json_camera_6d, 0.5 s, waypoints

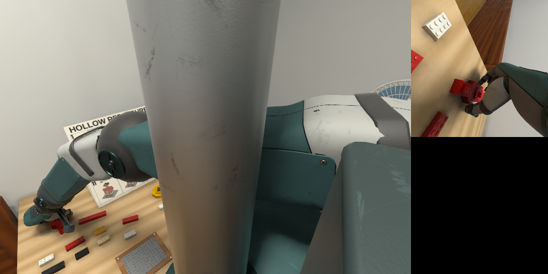R -486 260 636, -10 41 91, -95 24 -22, 39, tips 15 9 125, 15 83 125, 6 43 74. Base. Camera 533, -3 -88 -47
{"arm": {"position": [-0.486, 0.260, 0.636], "rotation": [0.305, 0.880, -0.363, -0.947, 0.239, -0.216], "gripper": 0.039, "thumb": [0.015, 0.009, 0.125], "index": [0.015, 0.083, 0.125], "middle": [0.006, 0.043, 0.074]}, "base": [0.000, 0.000, 0.000]}

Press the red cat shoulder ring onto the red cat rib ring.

{"arm": {"position": [-0.486, 0.260, 0.636], "rotation": [0.305, 0.881, -0.363, -0.947, 0.239, -0.215], "gripper": 0.033, "thumb": [0.015, 0.012, 0.125], "index": [0.015, 0.077, 0.125], "middle": [0.006, 0.044, 0.071]}, "base": [0.000, 0.000, 0.000]}
